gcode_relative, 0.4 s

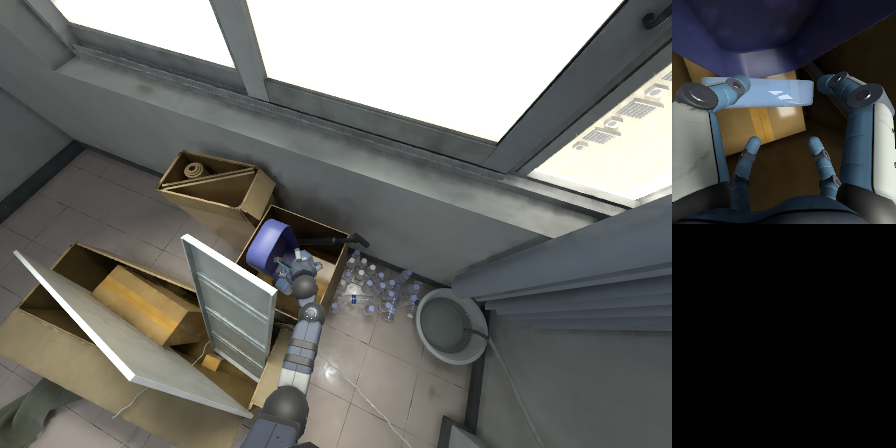R 335 257 641, 24 41 -88, 75 -66 -11, 102, tips 0 -60 147, 59 0 147, 0 59 147, -59 0 147. Base. Head 34 66. Camera 249 34 1486, 34 23 -91, 56 -83 0

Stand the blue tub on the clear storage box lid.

G91 G1 X-2.2 Y24.7 Z-40.1 A-1.6 B2.8 C-0.1 S102.3
